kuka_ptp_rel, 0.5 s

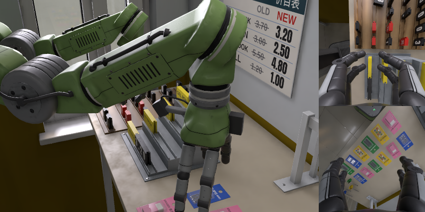R joints 49 -23 86 55 106 163 24, 337 -491 1051, 0 0 -100, 83 56 0, 126, tips 18 -74 147, 18 74 147, -18 74 147, -18 -74 147. L joints -35 -3 54 59 98 155 -51, 460 10 976, 6 26 -96, 97 -23 -1, 29, tips 19 23 146, 18 -22 147, -18 -22 147, -18 22 147. Torso joints 805. Base. Camera 30 -833 1429, 48 75 -46, 84 -55 -2

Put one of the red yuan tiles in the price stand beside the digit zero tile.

R: PTP_REL {A1 0.05, A2 0.09, A3 -0.09, A4 -0.02, A5 0.05, A6 -0.03, A7 -0.02}
L: PTP_REL {A1 12.54, A2 -1.88, A3 -9.53, A4 8.49, A5 10.64, A6 -14.43, A7 0.56}
L: GRIP(29.2)
